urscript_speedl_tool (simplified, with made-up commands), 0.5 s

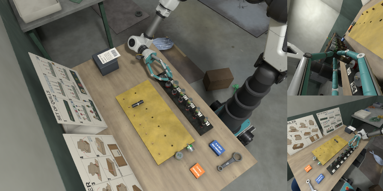R 98 846 593, 60 3 -80, -2 100 3, 12, tips 0 -11 198, 12 7 199, -12 7 199. Base. Camera 946, -3 87 50, 100 4 0

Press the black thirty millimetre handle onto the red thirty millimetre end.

speedl(in_tool([0.000, 0.027, 0.002, -0.01, 0.00, -0.02]), a=5)
rq_move(255)
set_thumb([0.000, 0.000, 0.000])
set_index([0.000, 0.000, 0.000])
set_middle([0.000, 0.000, 0.000])
set_base([0.000, 0.000, 0.000])
